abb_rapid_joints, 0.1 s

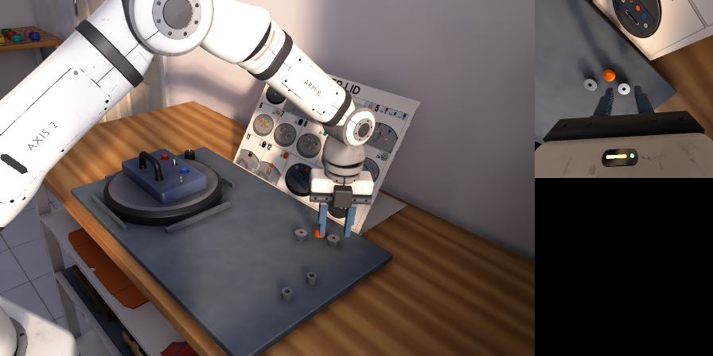R joints 32 45 83 1 51 -57, 592 -326 52, 0 1 -100, 42 -91 -1, 38. Torso joints 502. Base. Camera -113 -517 557, 79 38 -48, 45 -89 3
MoveAbsJ [31.7,45.3,83.3,0.6,51.3,-56.9], vmax, fine, tool0;
g_MoveTo 37.9;
Set_torso [502.2];
Set_base [0.0,0.0,0.0];

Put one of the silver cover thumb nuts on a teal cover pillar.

MoveAbsJ [31.7,46.4,83.5,0.7,50.0,-56.9], vmax, fine, tool0;
Set_base [0.1,0.0,0.0];
